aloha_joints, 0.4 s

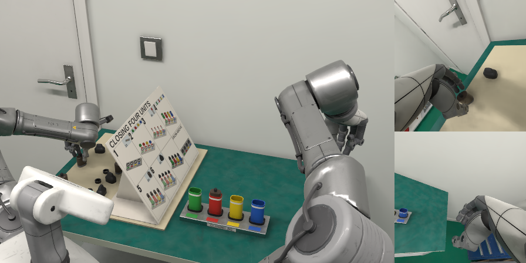R joints 149 70 -119 100 112 -67 49, 624 -248 411, 0 0 -100, 100 0 0, 39, tips 14 23 134, 25 78 135, 6 78 135, -11 43 72. L joints 100 98 -118 109 68 -82 121, 529 653 54, 0 0 -100, -3 -100 0, 37, tips 14 -24 134, 26 -77 136, 6 -77 135, -11 -43 71. Torso joints 552. Base. Camera -204 -595 959, 64 59 -50, 68 -73 0
[1.751, 1.716, -2.051, 1.908, 1.181, -1.438, 2.114, 0.35, 0.014, -0.024, 0.134, 0.026, -0.077, 0.136, 0.006, -0.077, 0.135, -0.011, -0.043, 0.071, 2.609, 1.217, -2.080, 1.737, 1.951, -1.175, 0.863, 0.37, 0.014, 0.023, 0.134, 0.025, 0.078, 0.135, 0.006, 0.078, 0.135, -0.011, 0.043, 0.072, 0.552, 0.000, 0.000, 0.000]

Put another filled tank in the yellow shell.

[1.750, 1.714, -2.051, 1.907, 1.181, -1.436, 2.115, 0.22, 0.016, -0.031, 0.134, 0.026, -0.068, 0.136, 0.006, -0.070, 0.135, -0.011, -0.043, 0.071, 2.609, 1.217, -2.080, 1.737, 1.951, -1.175, 0.863, 0.37, 0.014, 0.023, 0.134, 0.025, 0.078, 0.135, 0.006, 0.078, 0.135, -0.011, 0.043, 0.072, 0.552, 0.000, 0.000, 0.000]
